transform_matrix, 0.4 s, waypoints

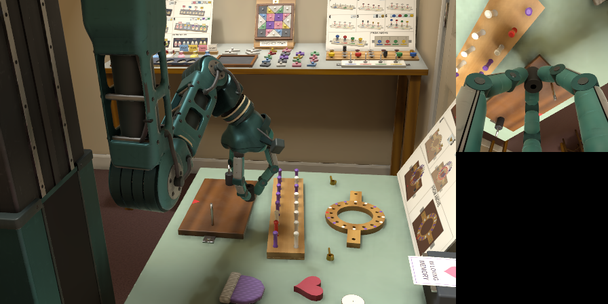R 180 261 116, 1 0 -100, -96 -28 -2, 15, tips 0 -14 152, 14 8 153, -15 9 152. Base. Camera 336 -643 595, -19 90 -40, 98 19 -5
matrix: 0.276 -0.961 0.015 0.180 -0.961 -0.276 0.004 0.261 0.000 -0.015 -1.000 0.116; gripper: 0.015; thumb: 0.000 -0.014 0.152; index: 0.014 0.008 0.153; middle: -0.015 0.009 0.152
base: 0.000 0.000 0.000

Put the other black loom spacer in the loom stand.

matrix: 0.310 -0.951 0.002 0.095 -0.951 -0.310 -0.004 0.282 0.004 -0.001 -1.000 0.124; gripper: 0.001; thumb: 0.000 -0.003 0.146; index: -0.003 -0.001 0.143; middle: 0.002 -0.001 0.143
